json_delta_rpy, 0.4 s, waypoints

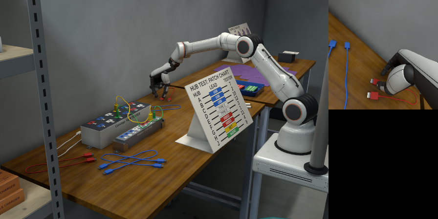R 842 -110 909, -3 -1 -100, 99 16 -3, 10, tips 21 44 177, 22 90 178, 9 62 105, -14 57 94, -30 55 84. Base. Camera -224 1517 1560, 50 -79 -36, -84 -54 1

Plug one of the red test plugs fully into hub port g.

{"arm": {"position": {"x": -7.6, "y": -3.0, "z": -5.3}, "rotation": {"roll": 0.1, "pitch": 0.0, "yaw": 0.1}, "grip": 0.09, "thumb": {"thumb_x": 0.4, "thumb_y": -2.0, "thumb_z": -0.1}, "index": {"index_x": -0.7, "index_y": 0.0, "index_z": -0.3}, "middle": {"middle_x": -0.1, "middle_y": 0.8, "middle_z": -0.5}, "ring": {"ring_x": -0.1, "ring_y": 0.0, "ring_z": -0.7}, "little": {"little_x": 0.3, "little_y": 0.0, "little_z": -0.4}}}
